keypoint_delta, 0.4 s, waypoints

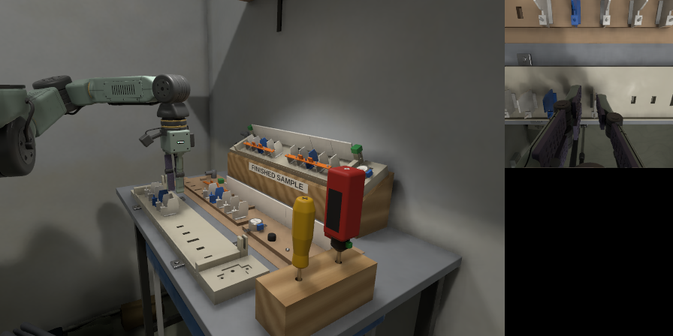R -195 249 754, 1 100 0, 54 -1 -84, 20. Base. Camera 339, 0 26 97, 100 -1 0

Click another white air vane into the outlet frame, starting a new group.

R573499623501500497497501505 B500500500
